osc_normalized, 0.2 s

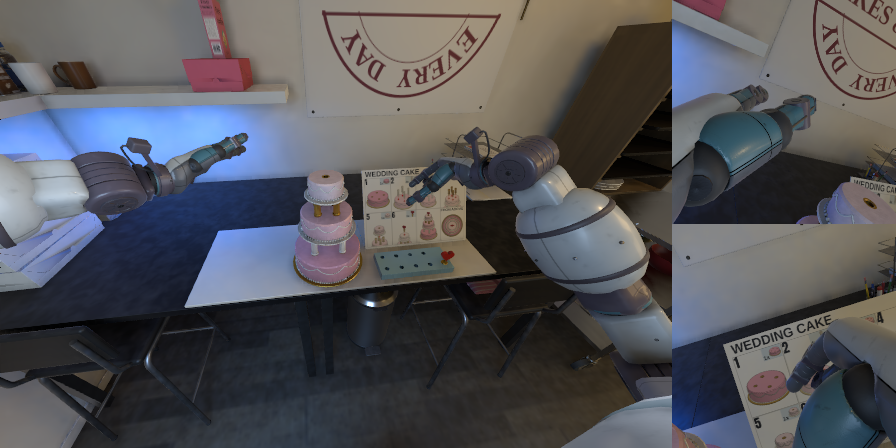R 653 -414 1164, 41 57 -71, 80 -60 -3, 59, tips 21 4 153, 22 112 155, 8 54 93. L 746 14 1227, -1 -87 -49, -97 13 -21, 58, tips 88 -109 107, 46 -181 114, 8 -193 122. Base. Head -18 37. Camera 190 -27 1474, 75 -25 -61, -32 -95 0

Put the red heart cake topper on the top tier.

[-0.087, -0.207, -0.174, 0.012, -0.009, 0.086, 0.23, 0.000, 0.042, 0.001, 0.000, -0.043, -0.002, 0.000, 0.000, 0.000, 0.000, 0.000, 0.000, 0.000, 0.000, 0.000, 0.03, 0.000, 0.000, 0.000, 0.000, 0.000, 0.000, 0.000, 0.000, 0.000, 0.000, 0.000, 0.000, 0.000, 0.000]
